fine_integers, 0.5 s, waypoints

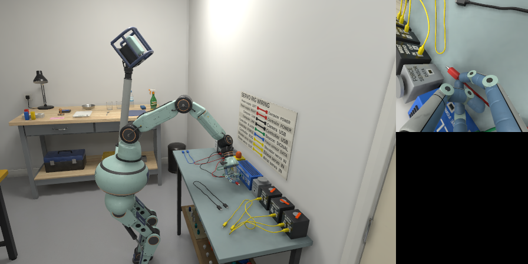R 554 -317 52, 8 -61 -79, -11 78 -61, 14, tips 0 28 101, 8 -2 141, -8 -2 142. Base. Camera -18 -1521 795, 25 91 -32, 97 -26 3
55374,-31651,5170,-1967,29264,-9993,1361,0,2812,10145,763,-181,14131,-824,-184,14188,0,0,0

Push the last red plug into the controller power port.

54814,-28058,8360,-7278,27675,-9427,1426,0,2808,10148,-830,-300,13189,775,-296,13254,3,-3,0
